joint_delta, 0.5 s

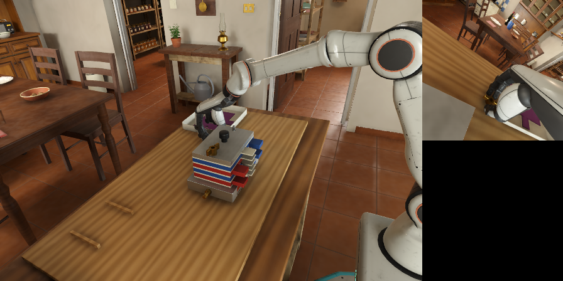R joints 17 21 91 4 37 -31, 731 -151 42, 0 0 -100, 100 -8 0, 26, tips 21 42 177, 34 89 179, 9 90 178, -14 57 94, -30 55 84. Torso joints 379. Base. Camera 302 627 566, 41 -75 -52, -89 -46 -5

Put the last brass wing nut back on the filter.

R500502502503495500474t501522494i498487497m500488496r500500496l501500496 B500500500
